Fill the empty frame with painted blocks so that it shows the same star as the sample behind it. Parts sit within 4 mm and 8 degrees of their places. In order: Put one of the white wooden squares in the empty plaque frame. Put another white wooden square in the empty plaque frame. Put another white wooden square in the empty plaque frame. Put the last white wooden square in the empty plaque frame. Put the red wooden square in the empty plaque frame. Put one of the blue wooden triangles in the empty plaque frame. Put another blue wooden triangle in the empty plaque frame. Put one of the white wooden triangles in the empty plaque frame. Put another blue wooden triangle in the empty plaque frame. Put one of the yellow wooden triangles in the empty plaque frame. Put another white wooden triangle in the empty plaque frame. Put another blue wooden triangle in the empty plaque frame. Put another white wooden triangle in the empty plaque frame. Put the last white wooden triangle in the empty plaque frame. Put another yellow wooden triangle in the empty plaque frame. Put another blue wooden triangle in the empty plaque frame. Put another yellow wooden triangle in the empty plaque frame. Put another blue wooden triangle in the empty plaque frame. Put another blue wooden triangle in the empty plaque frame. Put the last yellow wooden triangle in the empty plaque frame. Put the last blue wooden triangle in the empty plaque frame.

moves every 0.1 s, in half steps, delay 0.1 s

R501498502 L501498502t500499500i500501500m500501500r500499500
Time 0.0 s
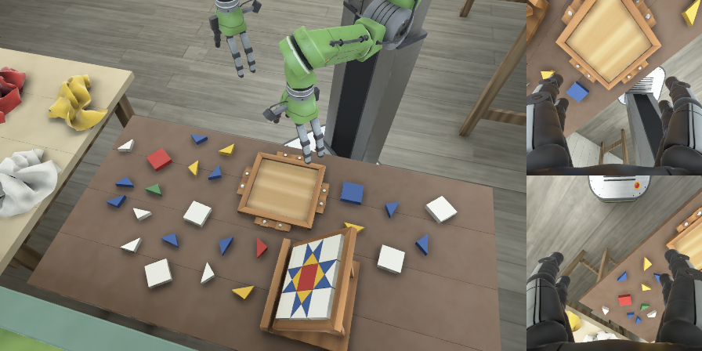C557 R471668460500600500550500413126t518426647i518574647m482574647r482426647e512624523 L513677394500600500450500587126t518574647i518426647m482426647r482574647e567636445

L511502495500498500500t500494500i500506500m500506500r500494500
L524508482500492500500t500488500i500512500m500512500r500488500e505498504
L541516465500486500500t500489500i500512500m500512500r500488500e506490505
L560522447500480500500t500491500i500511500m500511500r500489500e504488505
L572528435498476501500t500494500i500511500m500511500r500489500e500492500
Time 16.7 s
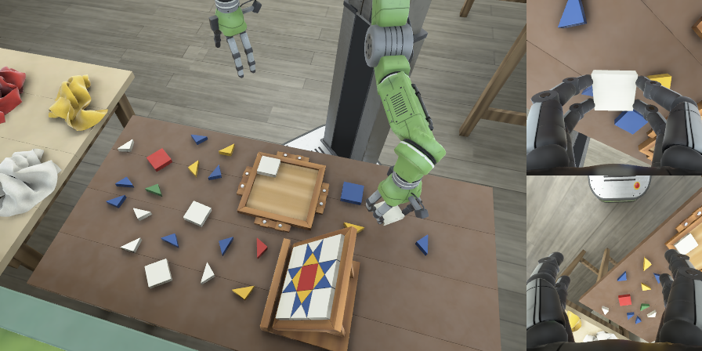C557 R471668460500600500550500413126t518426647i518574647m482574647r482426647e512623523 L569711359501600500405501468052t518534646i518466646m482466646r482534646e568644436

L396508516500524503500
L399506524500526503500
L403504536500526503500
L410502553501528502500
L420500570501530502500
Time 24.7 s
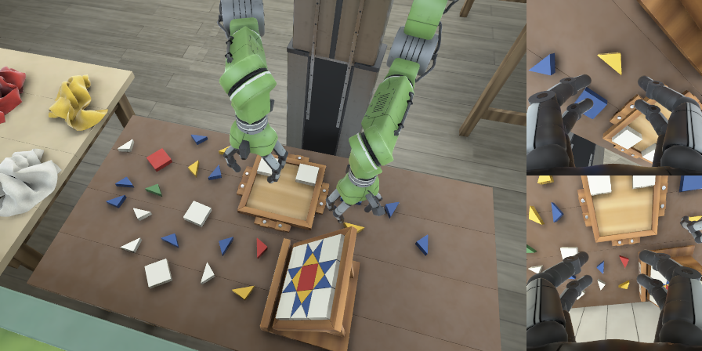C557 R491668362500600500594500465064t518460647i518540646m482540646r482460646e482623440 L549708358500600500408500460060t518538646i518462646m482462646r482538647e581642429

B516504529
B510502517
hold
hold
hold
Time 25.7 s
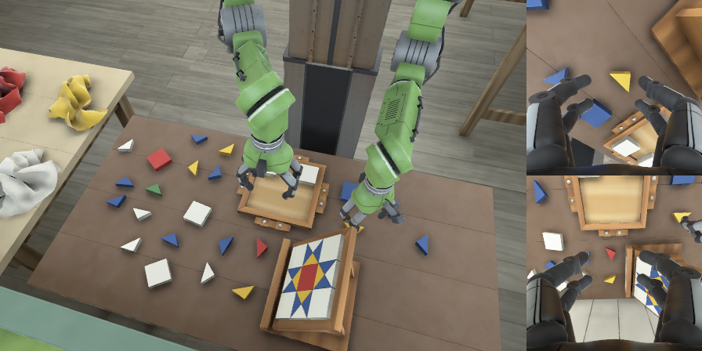C557 R497668353500600500596500473064t518460647i518540646m482540646r482460646e483623427 L555708353500600500412500453060t518538646i518462646m482462646r482538647e582643425

hold
R483506497500496500500 L490502497500494500500
R466516487500492500500 L481510487500488500500
R444530477500486500500 L477518472500484500500
R426540467498482501500 L482520459500482500500
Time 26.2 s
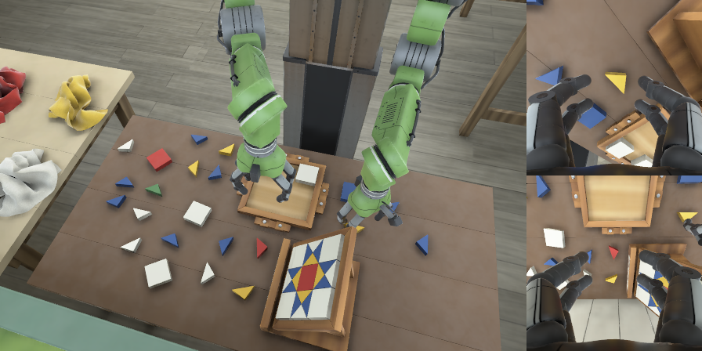C557 R492670352500600500597500477064t518460647i518540646m482540646r482460646e482624426 L552710351500600500415500448060t518538646i518462646m482462646r482538647e581643423

R415548465498480501500 L511516447500482500500
R413548465498480501500 L543510444500486500500
R411546463498478501500 L567504446
R410540464498478501500 L579498452498500501500
R409534463498478501500 L586490472497508500500
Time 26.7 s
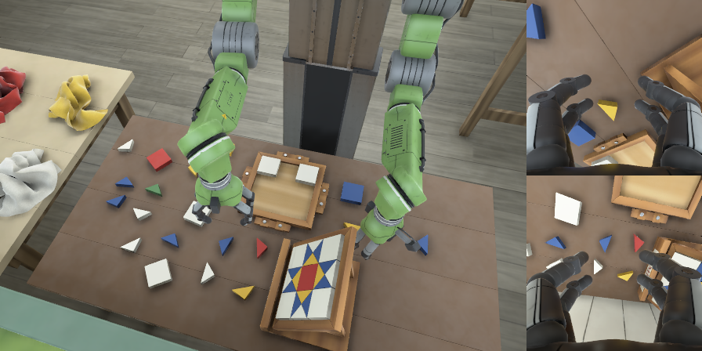C557 R469683342500600501600500496064t518460647i518540646m482540646r482460646e479627419 L561713337500600501421500439060t518538646i518462646m482462646r482538647e577645413

R406528462498478501500 L587484491499516498500
R405524461498480501500 L577484511499520498500
R403524462497480502500 L560488521499520498500
R406532462497478502500 L537498520499516498500
R413542465498478501500 L518508514500510497500
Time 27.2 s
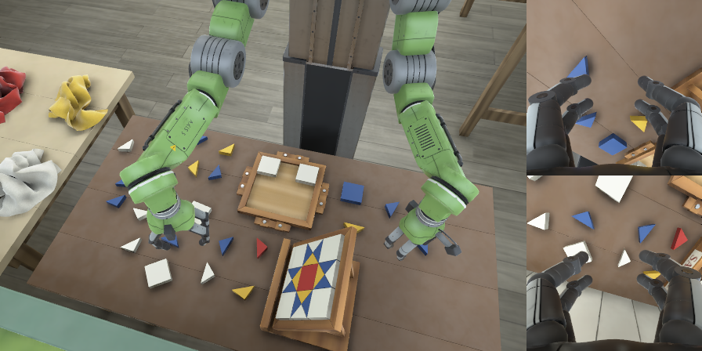C557 R444691331501600501599499515064t518460647i518540646m482540646r482460646e470627405 L580710336499600500413499451060t518538646i518462646m482462646r482538647e576644413

R421556466498478501500 L506508508
R429566470497480502500 L502504503
R444568477497482502500 L501500502500500500500
R458560483497484502500
R476544490497488502500
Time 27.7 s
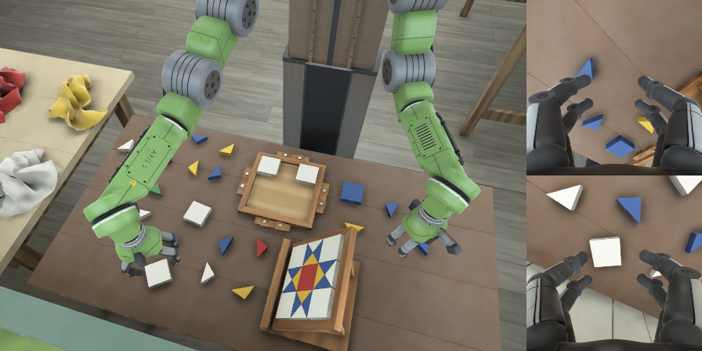C557 R426707323501600501595499533064t518460647i518540646m482540646r482460646e459625391 L582712337500600500412500453060t518538646i518462646m482462646r482538647e575644414

R488530497
R497516500
hold
hold
hold
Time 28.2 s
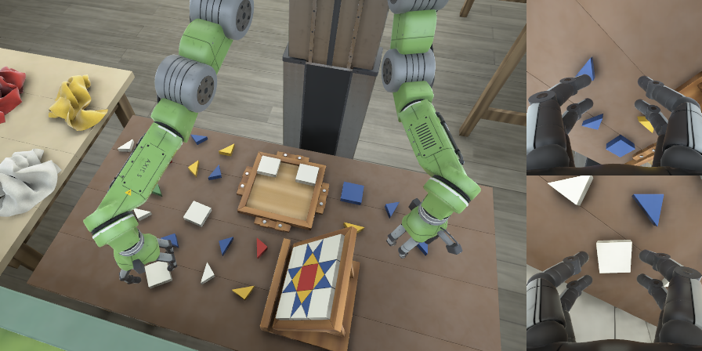C557 R423713322500600500593500536064t518460647i518540646m482540646r482460646e456625388 L582712338500600500412500453060t518538646i518462646m482462646r482538647e575644415

hold
hold
L501500502
R501500502500498500500 L501502502
hold
L501500502
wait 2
Lt500502501i500498501m500498501r500502500
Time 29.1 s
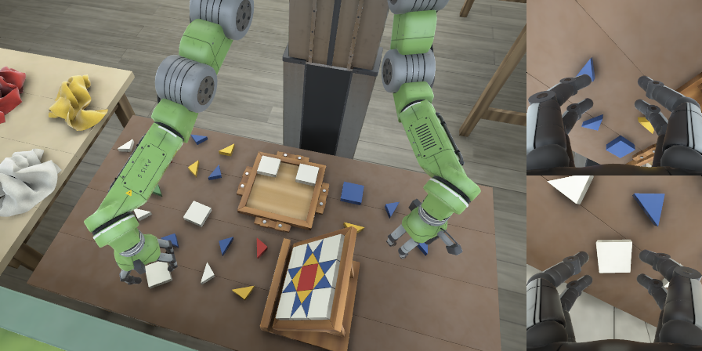C557 R423713322500600500593500537064t518460647i518540646m482540646r482460646e456626388 L582712338500600500412500453060t518538646i518462646m482462646r482538647e575644414

Lt500511503i500489503m500489503r500511502
Lt500523502i500477502m500477502r500523502
Lt500528500i500470500m500470500r500530500
Lt500524498i500474498m500474498r500526498
hold
Lt500507498
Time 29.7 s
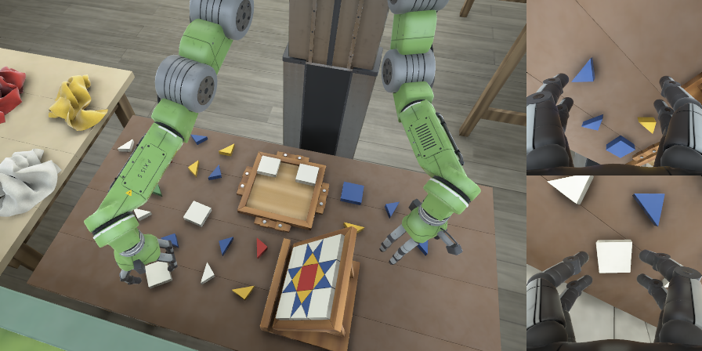C557 R423713322500600500593500537064t518460647i518540646m482540646r482460646e456626388 L582712338500600500412500453125t518570648i518429648m482429648r482570648e575644414

Lt500503499m500499499
hold
R501502502 Lt500492500i500504500m500504500r500496500
R501516502 Lt500487500i500510500m500509500r500490500
R501530502 Lt500488500i500511500m500512500r500489500
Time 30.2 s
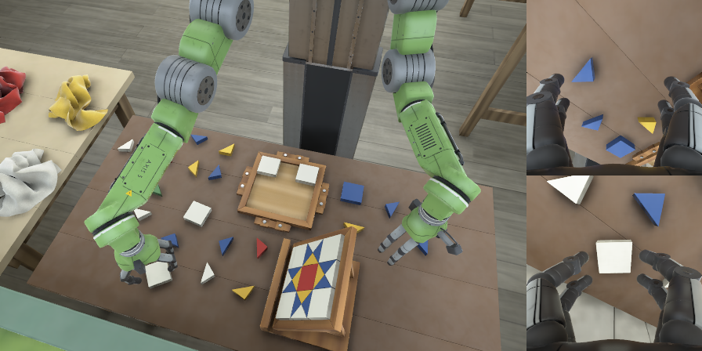C557 R423714322500600500593500537064t518460647i518540646m482540646r482460646e456626387 L582712338500600500412500453126t518573647i518427647m482427647r482573647e575644414

R501538502 Lt500491499i500510499m500511499r500490499
R501536502 Lt500494500i500510499m500510499r500490499
R501524502 Lt500495500i500510500m500511500r500489500
R501510502 Lt500496500i500511500m500512500r500488500
Lt500495500i500512500m500513499r500488500
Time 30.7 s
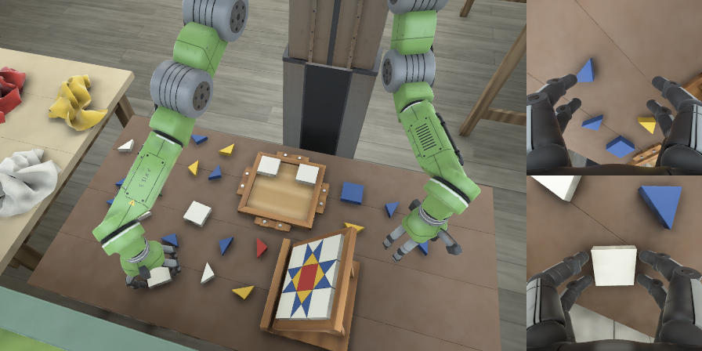C557 R423722322500600500593500537064t518460647i518540646m482540646r482460646e454626384 L582712337500600500412500453095t518556647i518445647m482446647r482554647e575644414

Lt500493500i500511497m500512494r500488495
Lt500492500i500512491m500513488r500488490
Lt500492500i500513486m500513486r500487485
Lt500492496i500512487m500511490r500489489
Rt500505500i500495500m500495500r500505500 Lt500491492i500509492m500503495r500497493
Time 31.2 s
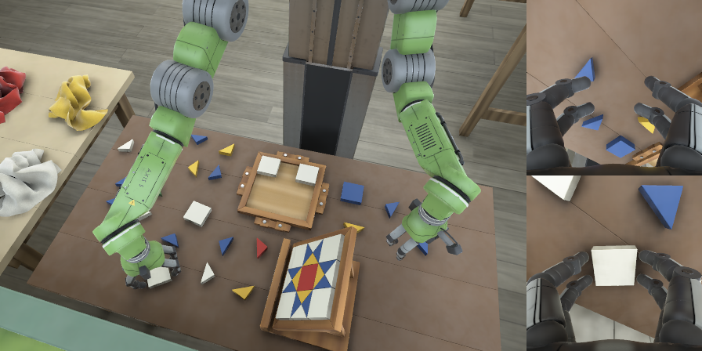C557 R423723322500600500593500537064t518460647i518540646m482540646r482460646e454626384 L582712338500600500412500453064t518545647i518466636m482468634r482533635e575644414

Lt500491489i500503497m500502498r500497498
Rt500505500i500495500m500495500r500505500 Lt500488488i500502499m500502499r500497499
Rt500501500i500498500m500498500r500502500 Lt500491493i500502499m500502499r500498499
Rt500505499i500493499m500493499r500507499 Lt500498502i500506498m500506498r500495498
Rt500510498i500486498m500486498r500514498 Lt500506504i500501500m500501500r500499500
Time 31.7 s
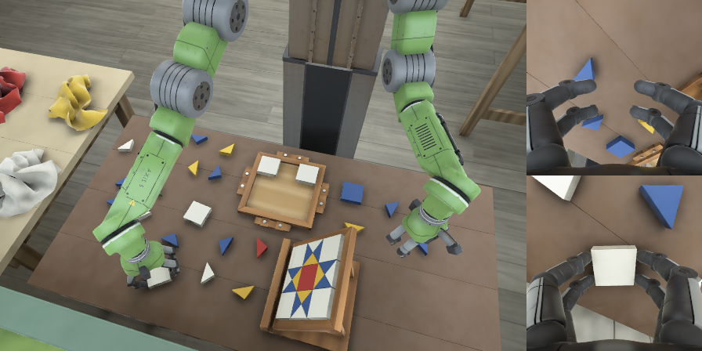C557 R423723322500600500593500537056t518464647i518536647m482536647r482464647e454626384 L582712338500600500412500453042t518530632i518472631m482472630r482528630e575644414

Rt500513497i500482496m500482496r500518496 Lt500501498
Lt500496494m500498501
Rt500511498i500484497
Rm500484497r500516497 Lt500501499i500501500m500501500r500499500
Ri500485497m500485497r500515497 Lt500498500i500499500m500499500r500501500
Rt500510498
Li500499500m500499500r500501500
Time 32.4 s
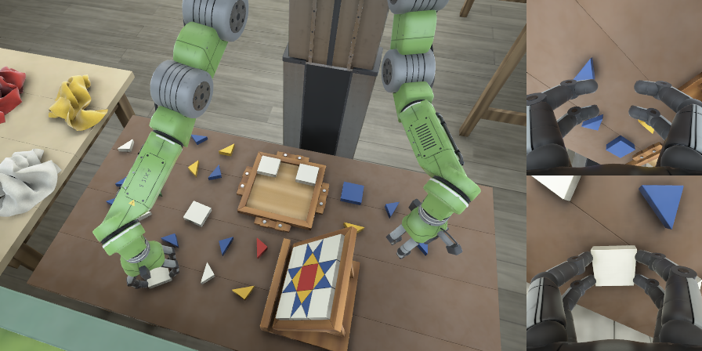C557 R423723322500600500593500537052t518466646i518534646m482534646r482466646e454626384 L582712338500600500412500453041t518530631i518473631m482473630r482527631e575644414

R502488503500502500500
R506470505e507496513
R524456512500506500500
R552448527500512500500
R575452542500518500500
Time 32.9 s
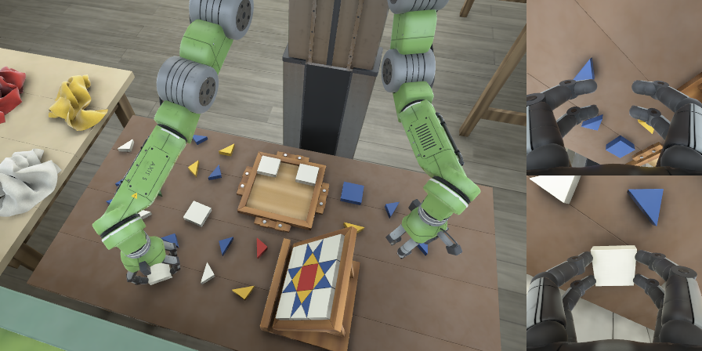C557 R425717323500600500594500535052t518466646i518534646m482534646r482466646e457626388 L582712337500600500412500453039t518528631i518472631m482472630r482528631e575644414

R591462547500520500500
R597474548502520499500
R598484550502518499500
R598492550500518497500
R599498552500520497500
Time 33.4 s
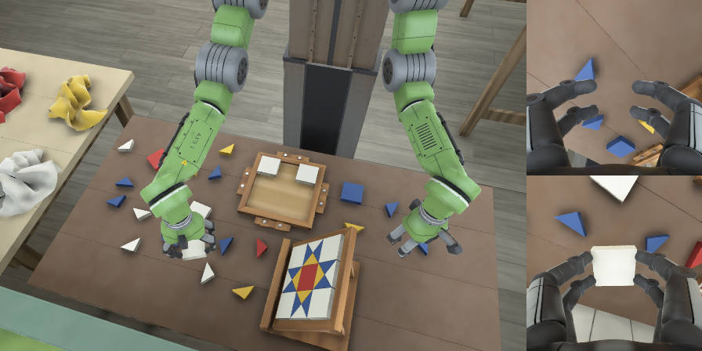C557 R450708335499600499599501517052t518466646i518534646m482534646r482466646e471633407 L582712338500600500412500453039t518528631i518472631m482472630r482528631e576644414

R601498550502520499500
R602500552502520499500
R602500552500518497500
R600502553500518497500
R599502552500520497500
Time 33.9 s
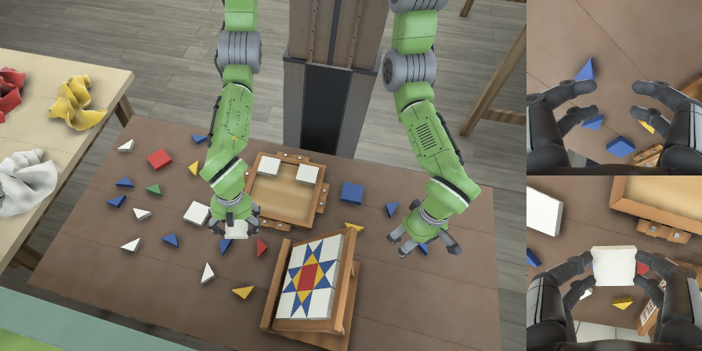C557 R477708348499600499600501500052t518466646i518534646m482534646r482466646e480637424 L582712338500600500412500453039t518528631i518472631m482472630r482528631e576644414

R601504550500520497500e507500540
R601508550502520499500
R599512552502520499500
R591514547500518497500
R581518543500516497500
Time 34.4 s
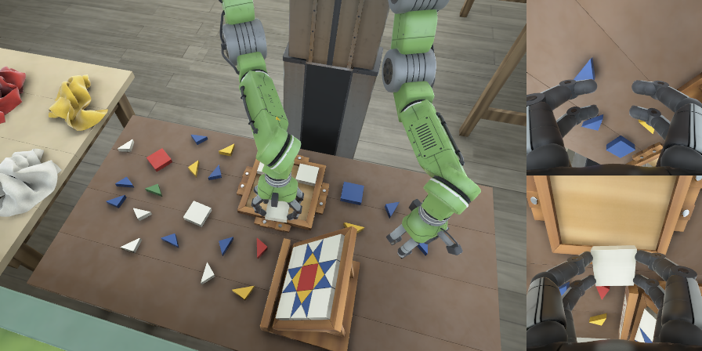C557 R500709360499600500599501483052t518466646i518534646m482534646r482466646e482638434 L582712338500600500412500453039t518528631i518472631m482472630r482528631e576644414

R561522533500512497500
R537524520500508497500
R517520510
R506508505
hold
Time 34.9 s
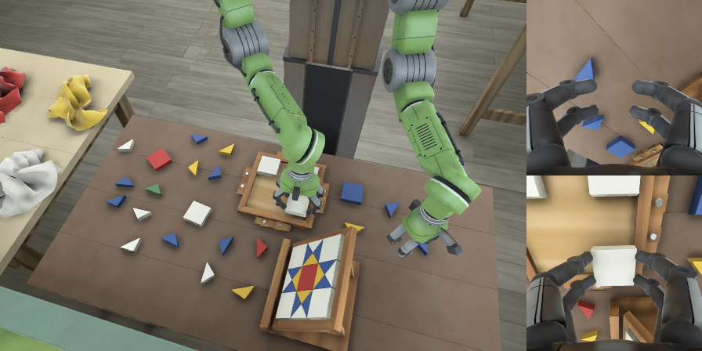C557 R514715367499600500596500474052t518466646i518534646m482534646r482466646e482640436 L582712338500600500412500453039t518528631i518472631m482472630r482528631e576644414

hold
hold
R501502502
R501508502
R500510503
R498510501
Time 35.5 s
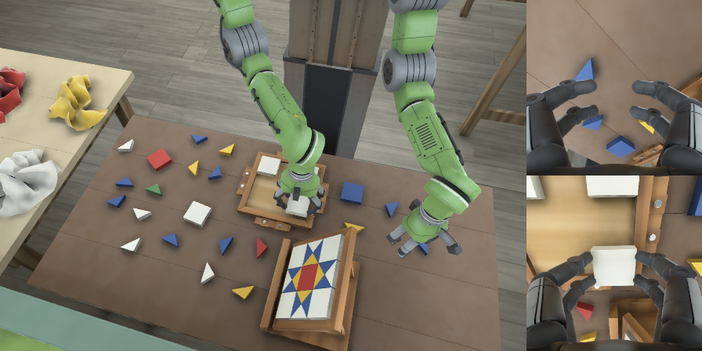C557 R514715367500600500596500474052t518466646i518534646m482534646r482466646e482640436 L582712338500600500412500453039t518528631i518472631m482472630r482528631e576644414

R498508501
R498510501
R501510502
R501508502
R500506500
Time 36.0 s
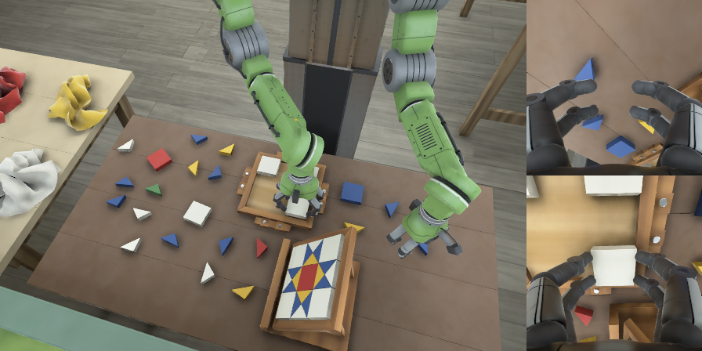C557 R514718367500600500596500474052t518466646i518534646m482534646r482466646e482641435 L582712338500600500412500453039t518528631i518472631m482472630r482528631e576644414

R502504499
R503502498
R502500499
hold
hold
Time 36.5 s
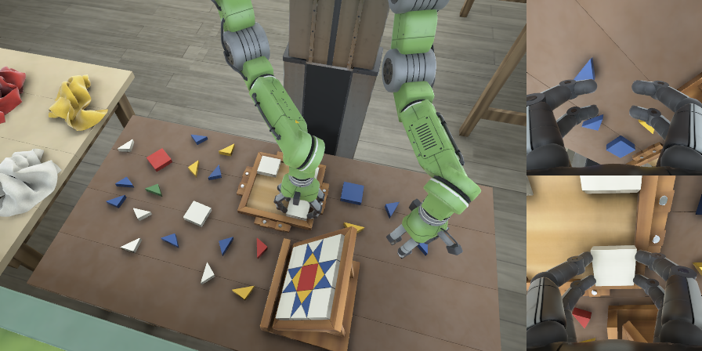C557 R515720366500600500597500474053t518465646i518534646m482534646r482465646e482641434 L582712338500600500412500453039t518528631i518472631m482472630r482528631e576644414

Rt500505499i500492499m500492499r500508499
R500500500t500501500i500500501m500499500r500501500
Rt500499500i500501500m500501500r500499500
Rt500499500i500502500m500502500r500499500
Rt500498500i500502500m500502500r500498500
R498498501t500497500i500503500m500503500r500498500
R496484501t500496500i500504500m500504500r500496500
R487470499500502500500t500497500r500497500
R460468492500504500500
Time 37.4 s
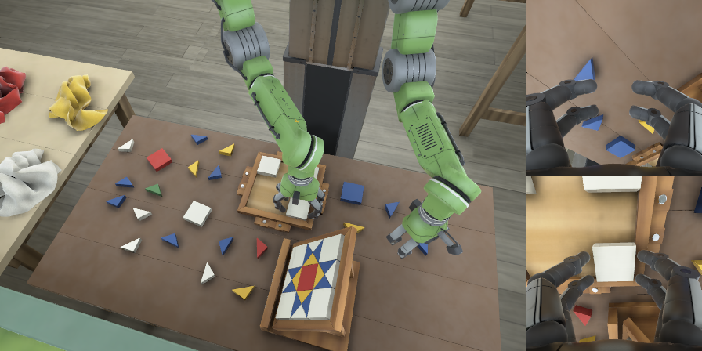C557 R514718366500600500596500474061t518461646i518538647m482538646r482462646e482641435 L582712338500600500412500453039t518528631i518472631m482472630r482528631e576644414

R431474486500506500500
R411480483500508500500
R401486480501508502500
R398492478501508502500
R396496476500508503500
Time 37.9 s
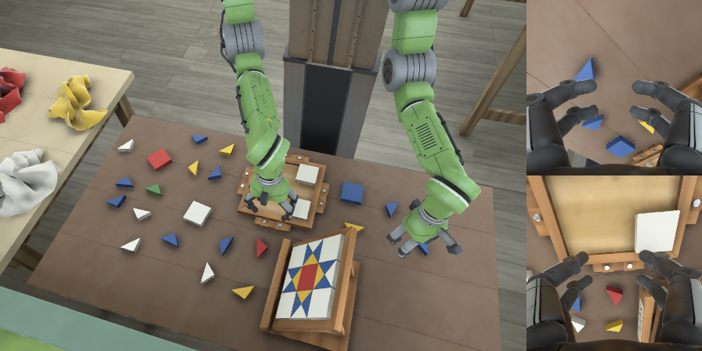C557 R494712361501600500595499468064t518460646i518540647m482540646r482460646e481639437 L582712338500600500412500453039t518528631i518472631m482472630r482528631e576644414

R398502478500508503500e499492481
R397506481500508503500
R397506484498506501500
R396506489500506503500
R398500505
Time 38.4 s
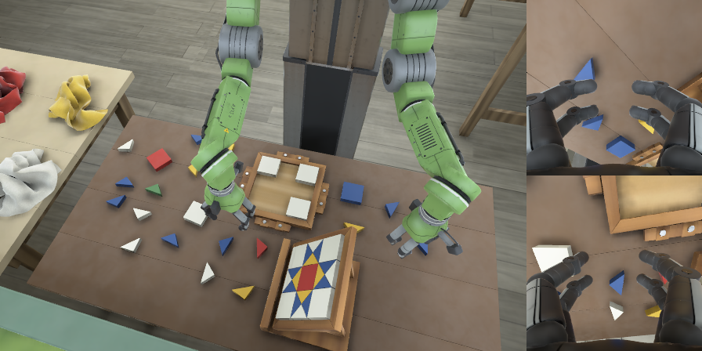C557 R466713356501600499592499462064t518460646i518540647m482540646r482460646e480638432 L582712338500600500412500453039t518528631i518472631m482472630r482528631e576644414

R403494523501504502500
R418492537
R439494545500502503500
R463502534
R481510521
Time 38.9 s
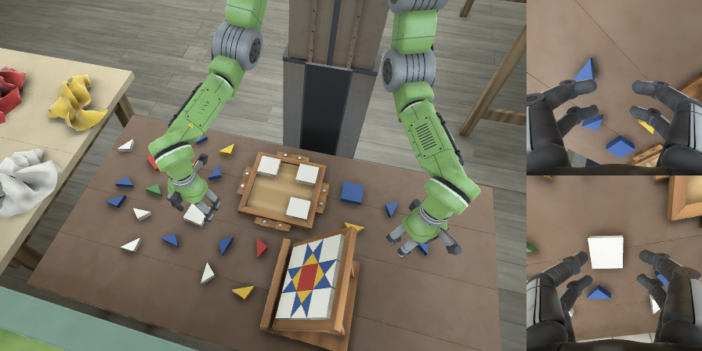C557 R445712363501600499591499459064t518460646i518540647m482540646r482460646e478638431 L582712338500600500412500453039t518528631i518472631m482472630r482528631e575644414

R491510509
hold
hold
hold
R501514502
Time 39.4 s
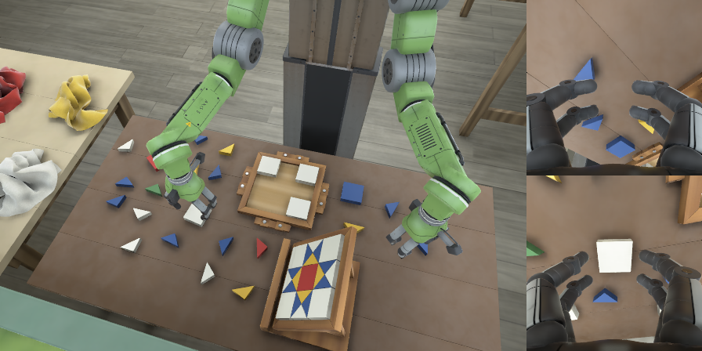C557 R444713364500600500591500459064t518460646i518540647m482540646r482460646e478638432 L582712337500600500412500453039t518528631i518472631m482472630r482528631e576644414

R503530500
R503538500
R501538502
R500528503
R500514503
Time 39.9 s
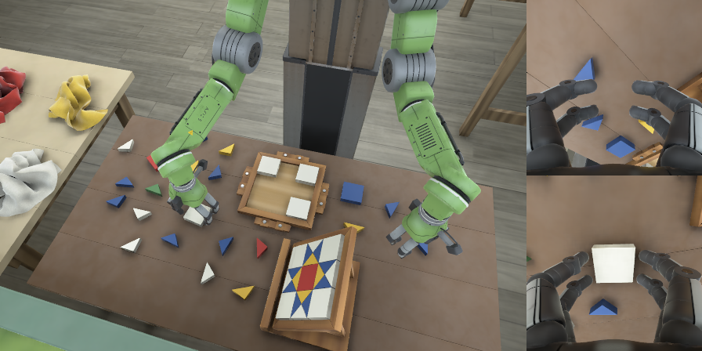C557 R444721364500600500591500459064t518460646i518540647m482540646r482460646e478640431 L582712338500600500412500453039t518528631i518472631m482472630r482528631e576644414

R501504502
hold
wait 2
Rt500505500i500495500m500495500r500505500
hold
Rt500505500i500495500m500495500r500505500
